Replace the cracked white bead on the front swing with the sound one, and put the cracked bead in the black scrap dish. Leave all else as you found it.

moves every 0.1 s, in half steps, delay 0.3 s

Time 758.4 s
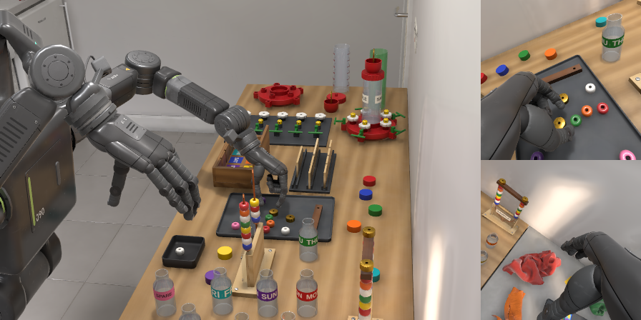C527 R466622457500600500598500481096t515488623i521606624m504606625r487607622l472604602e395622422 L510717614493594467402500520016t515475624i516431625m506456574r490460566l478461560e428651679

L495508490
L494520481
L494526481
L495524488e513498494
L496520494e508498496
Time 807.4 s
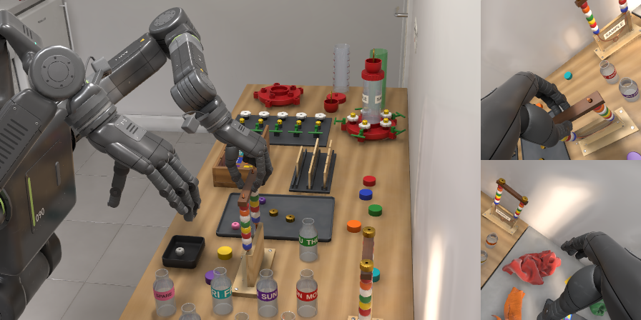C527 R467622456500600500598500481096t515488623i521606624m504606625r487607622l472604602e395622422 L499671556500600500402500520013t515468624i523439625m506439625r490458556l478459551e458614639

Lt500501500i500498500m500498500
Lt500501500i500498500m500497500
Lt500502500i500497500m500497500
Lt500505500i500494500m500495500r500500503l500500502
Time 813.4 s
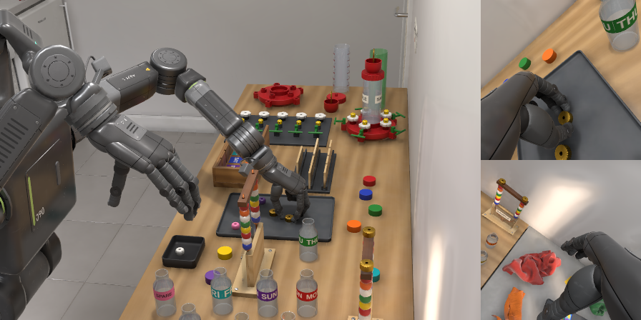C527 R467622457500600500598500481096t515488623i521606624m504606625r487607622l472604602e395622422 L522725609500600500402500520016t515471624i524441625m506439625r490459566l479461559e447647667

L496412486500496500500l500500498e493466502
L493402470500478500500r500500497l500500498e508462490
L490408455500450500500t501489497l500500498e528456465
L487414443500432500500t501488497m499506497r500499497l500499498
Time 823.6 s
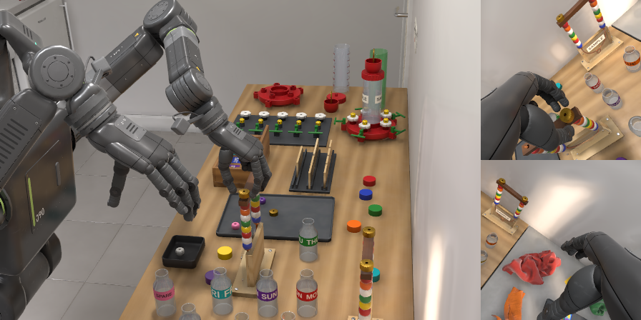C527 R466622456500600500598500481096t515488623i521606624m504606625r487607622l472604602e395622422 L496668545500600500402500520029t515475624i524431625m506431625r490459566l479461560e457604627

L497498501502380501500e502508389
L497500501501380503500
L497500501499382502500e508530412
L497500501500382500500e524552434
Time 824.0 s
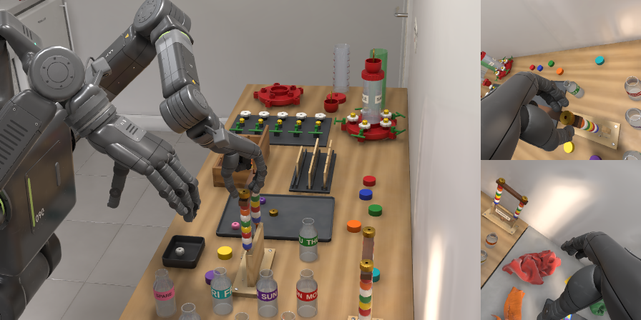C527 R466622456500600500598500480096t515488623i521606624m504606625r487607622l472604602e395622422 L497668545501600500414500450029t515475624i524431625m506431625r490459566l479461560e456599604

L499498502500382500500e520552444
L499500504500406500500e508532456
L499498502500452500500
hold
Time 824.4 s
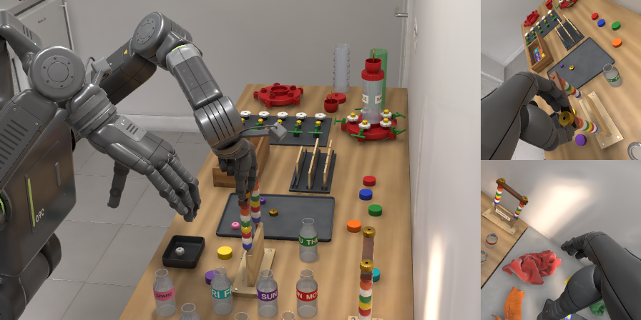C527 R466622456500600500598500481096t515488623i521606624m504606625r487607622l472604602e395622422 L497668545500600500490500400029t515475624i524431625m506431625r490459566l479461560e458605587

hold
hold
L499500502t500497500i500503500m500503500
L498500499t500495500i500505500m500505500
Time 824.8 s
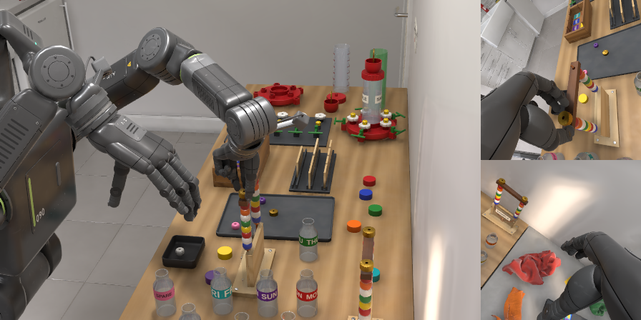C527 R467622456500600500598500481096t515488623i521606624m504606625r487607622l472604602e395622422 L497668545500600500533500405029t515475624i524431625m506431625r490459566l479461560e459609581

Li500506500m500505500
Lt500496500i500506500m501505500
Lt500496500i500506500m501505500
Lt500496500i500506500m500506500
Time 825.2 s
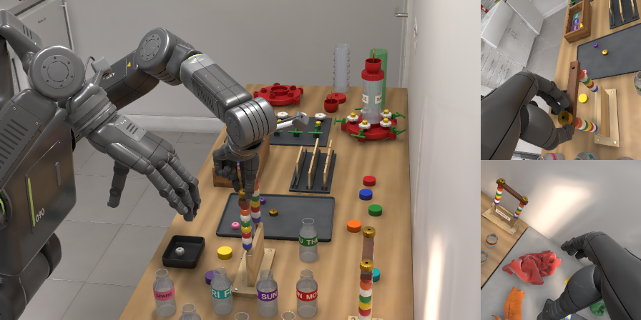C527 R467622456500600500598500481096t515488623i521606624m504606625r487607622l472604602e395622422 L497668544500600500532500405024t515473624i524434626m506434626r490459566l479461560e460609581

Lt500497499i499502499m500502499
Lt501490497i498504498m499504497r500500498l500499498
Lt502483494i498506497m499506496r500500497l501500497
L497498501500506500500t502483494i499508497m499507496l501500497
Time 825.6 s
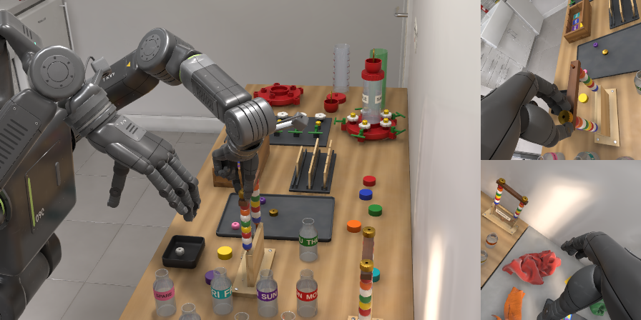C527 R466622456500600500598500481096t515488623i521606624m504606625r487607622l472604602e395622422 L497668544500600500532500405016t515470625i525440626m506439626r490459566l479461560e460609581

L497498503500546500500i499509497m500508497r500500497l501500497e502492520
L497498503498588499500t501485495r500500497
L497496503498612499500l500500498
L497496503500618500500r500500497l500500498
L497498503500618500500
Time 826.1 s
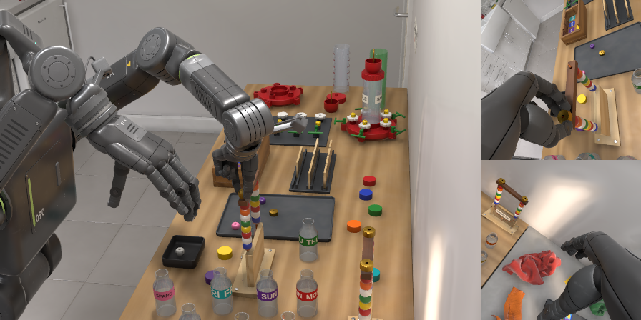C527 R467622456500600500598500481096t515488623i521606624m504606625r487607622l472604602e395622422 L497668544499600501521501402013t516468624i524440625m506439625r490459562l479461556e460608582

L499498504500618500500r500499497l500499498
L499496504498620499500
L499496504500618500500
L496498505500616500500t500485495r500499499l500499499
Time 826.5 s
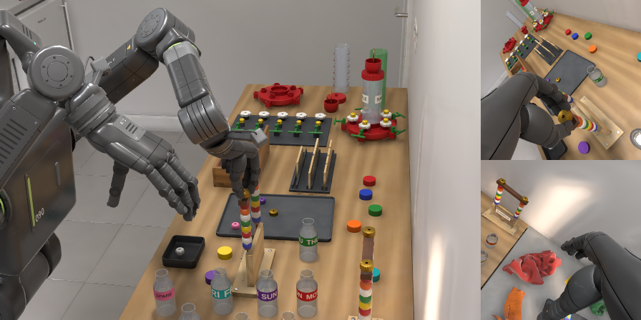C527 R466622456500600500598500481096t515488623i521606624m504606625r487607622l472604602e395622422 L497668544500600500453500412013t516468624i524440625m506439625r490460559l479461554e458602596

L497498503500618500500e503540614
L499498504499616502500
L499498504499612502500t499485495r499499499l500499499e504560592
L500498506498606499500
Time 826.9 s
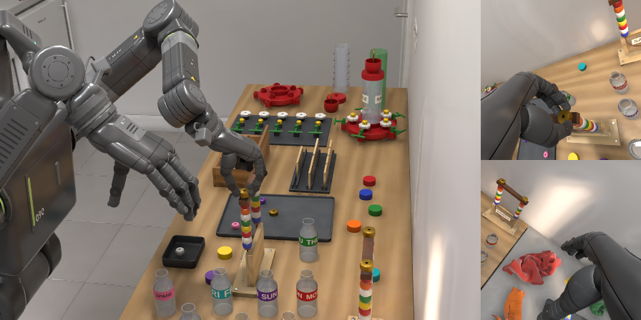C527 R467622456500600500598500481096t515488623i521606624m504606625r487607622l472604602e395622422 L497668544500600500401500487013t516468624i524440625m506439625r490459557l478460552e459604618

L501498504498598499500
L501498504499594502500e512552529
L499498502499592502500
L499498502500590500500
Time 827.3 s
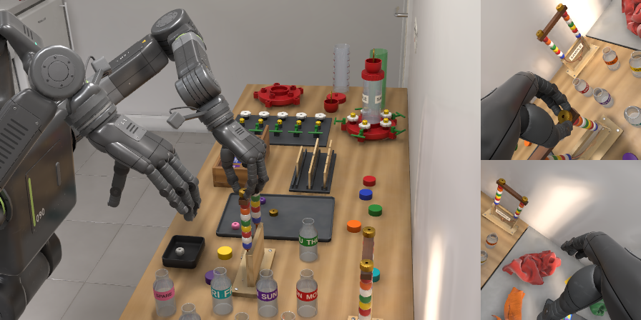C527 R467622456500600500598500481096t515488623i521606624m504606625r487607622l472604602e395622422 L496668545500600501421500561013t515468624i524440625m506439625r490457556l478458551e460616637

L499498502500594500500e529550476
L499498502500600500500
L499498502500608500500
L497498501500616500500e537532411
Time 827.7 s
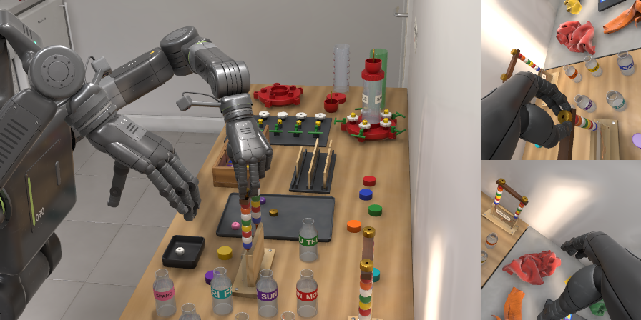C527 R467622456500600500598500480096t515488623i521606624m504606625r487607622l472604602e395622422 L497668545500600500474500597013t515468624i524440625m506439625r489457556l478458551e463627640

L497498501500620500500
L498498499500620500500e525508378
L498498499500594500500
L497496501501550498500
